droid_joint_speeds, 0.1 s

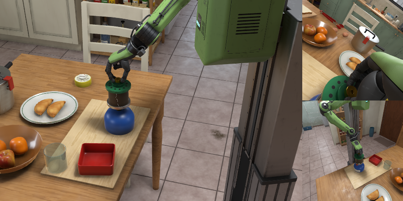R joints -49 70 112 -35 87, 309 -434 244, 3 1 -100, 93 -36 2, 18, tips 15 31 123, 23 64 125, 6 63 124, -10 44 55. Torso joints 939. Base. Camera 411 947 1086, -14 -82 -56, -99 16 1

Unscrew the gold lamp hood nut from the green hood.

[-0.24, 0.45, -0.40, 1.23, -0.68, 0.97, 0.000, 0.000, 0.000, 0.005, 0.014, 0.004, 0.000, 0.000, 0.000, 0.000, 0.000, 0.000, 0.000, 0.000, 0.000, 0.00]
